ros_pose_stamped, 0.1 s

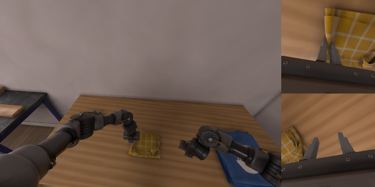R 452 -239 931, 38 -5 -93, -31 -95 -8, 51. L 495 111 837, 0 -6 -100, 3 -100 6, 8. Base. Head 7 41. Camera 134 10 1648, 75 9 -66, 12 -99 0
right_pose: {position: {x: 0.4521, y: -0.2386, z: 0.9306}, orientation: {x: -0.968, y: 0.160, z: -0.193, w: 0.007}}
right_gripper: {position: 0.0509}
left_pose: {position: {x: 0.4954, y: 0.1108, z: 0.8370}, orientation: {x: 0.999, y: 0.017, z: 0.001, w: 0.031}}
left_gripper: {position: 0.0084}
base: {forward: 0.0000, left: 0.0000, turn_left: 0.000}
head: {pan: 0.122, tilt: 0.721}

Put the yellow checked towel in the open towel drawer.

right_pose: {position: {x: 0.4522, y: -0.2385, z: 0.9310}, orientation: {x: -0.968, y: 0.160, z: -0.193, w: 0.007}}
left_pose: {position: {x: 0.4980, y: 0.1076, z: 0.8639}, orientation: {x: 1.000, y: 0.013, z: -0.001, w: 0.014}}
left_gripper: {position: 0.0043}
base: {forward: -0.0002, left: 0.0000, turn_left: 0.000}
